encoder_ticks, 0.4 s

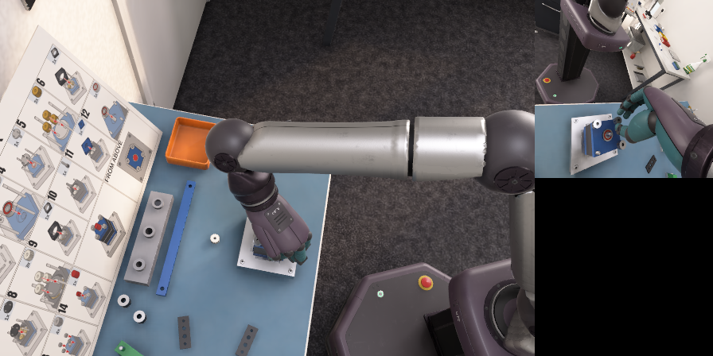R joints 49 41 26 70 4 103 -144, 449 -214 119, 0 0 -100, -50 86 0, 15, tips 14 31 124, 23 61 125, 6 62 125, -10 43 56, -22 42 50. Torso joints 609. Base. Camera 584 14 925, -15 -40 -91, -97 24 6
2607,2512,2347,2846,2096,3221,406,15,14,31,124,23,61,125,6,62,125,-10,43,56,-22,42,50,609,0,0,2048

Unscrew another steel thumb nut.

2702,2351,2267,3075,2389,2873,809,16,15,31,124,24,62,125,5,61,125,-10,41,62,-22,40,55,609,0,0,2048
